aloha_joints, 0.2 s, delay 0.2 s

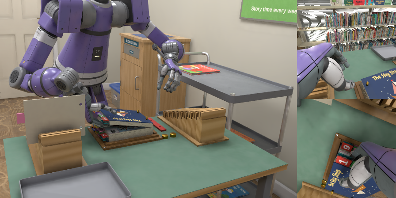R joints 7 28 3 125 57 -79 135, 381 -155 98, 48 84 -25, -12 -22 -97, 29, tips 15 25 125, 21 68 126, 4 69 125, -13 69 121. L joints 35 54 -31 134 41 -46 55, 417 81 192, 5 -58 -81, -97 18 -19, 36, tips 15 -21 125, 21 -72 125, 4 -73 125, -12 -73 122. Torso joints 456. Base. Camera 1276 -798 538, -70 65 -31, 67 74 4
[0.602, 0.951, -0.548, 2.332, 0.714, -0.802, 0.964, 0.38, 0.015, -0.021, 0.125, 0.021, -0.072, 0.125, 0.004, -0.073, 0.125, -0.012, -0.073, 0.122, 0.118, 0.494, 0.060, 2.183, 0.990, -1.372, 2.355, 0.30, 0.015, 0.025, 0.125, 0.021, 0.068, 0.126, 0.004, 0.069, 0.125, -0.013, 0.069, 0.121, 0.456, 0.000, 0.000, 0.000]

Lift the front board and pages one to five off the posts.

[0.601, 0.952, -0.547, 2.333, 0.714, -0.800, 0.964, 0.38, 0.015, -0.021, 0.125, 0.021, -0.072, 0.126, 0.004, -0.073, 0.125, -0.012, -0.073, 0.122, 0.105, 0.502, 0.055, 2.186, 1.026, -1.365, 2.303, 0.29, 0.015, 0.025, 0.125, 0.021, 0.068, 0.126, 0.004, 0.068, 0.125, -0.013, 0.066, 0.121, 0.456, 0.000, 0.000, 0.000]
